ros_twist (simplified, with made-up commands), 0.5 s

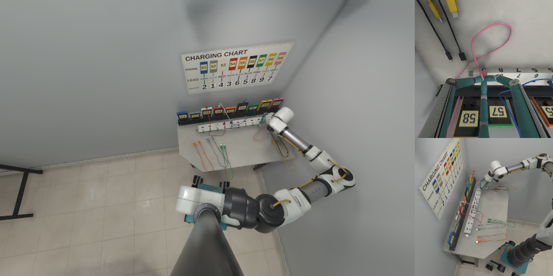R 618 -282 74, 34 12 -93, 14 97 18, 0, tips 0 -6 200, 6 4 201, -4 3 201. Base. Camera 38 1 1080, 35 8 -93, 20 -98 -1

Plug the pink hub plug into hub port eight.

twist: {linear: {x: 0.003, y: 0.001, z: 0.001}, angular: {x: 0.05, y: -0.14, z: 0.02}}
gripper: {position: 0.000}
thumb: {thumb_x: 0.000, thumb_y: 0.000, thumb_z: 0.000}
index: {index_x: 0.000, index_y: 0.000, index_z: 0.000}
middle: {middle_x: 0.000, middle_y: 0.000, middle_z: 0.000}
cmd_vel: {linear: {x: 0.000, y: 0.000}, angular: {z: 0.000}}
